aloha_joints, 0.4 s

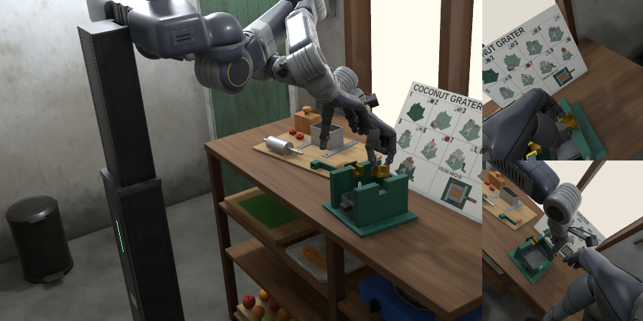R joints -12 106 92 134 -74 -103 -132, 304 -334 308, -1 1 -100, 98 21 0, 96, tips 15 -12 123, 21 106 124, 4 106 125, -13 107 122, -28 104 102. L joints -32 71 -75 45 44 -67 79, 459 -289 172, -21 -21 -95, -98 11 19, 10, tips 16 -30 124, 15 -64 125, 7 -45 63, -10 -43 56, -22 -42 51. Torso joints 699. Base. Camera -471 -1397 870, 39 82 -42, 87 -47 -10
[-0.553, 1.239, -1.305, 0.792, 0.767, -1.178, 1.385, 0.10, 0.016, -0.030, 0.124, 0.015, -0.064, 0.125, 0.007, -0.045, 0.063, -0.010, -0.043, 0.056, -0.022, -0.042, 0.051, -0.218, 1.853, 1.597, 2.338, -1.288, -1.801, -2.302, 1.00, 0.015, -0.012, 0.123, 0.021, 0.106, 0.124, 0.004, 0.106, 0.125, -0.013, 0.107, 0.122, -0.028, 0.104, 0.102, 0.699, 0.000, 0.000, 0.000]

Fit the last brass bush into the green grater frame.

[-0.538, 1.233, -1.304, 0.810, 0.766, -1.170, 1.380, 0.00, 0.017, -0.045, 0.119, 0.018, -0.049, 0.121, 0.007, -0.044, 0.063, -0.011, -0.043, 0.056, -0.022, -0.042, 0.051, -0.218, 1.853, 1.597, 2.338, -1.288, -1.801, -2.302, 1.00, 0.015, -0.012, 0.123, 0.021, 0.106, 0.124, 0.004, 0.106, 0.125, -0.013, 0.107, 0.122, -0.028, 0.104, 0.102, 0.699, 0.000, 0.000, 0.000]
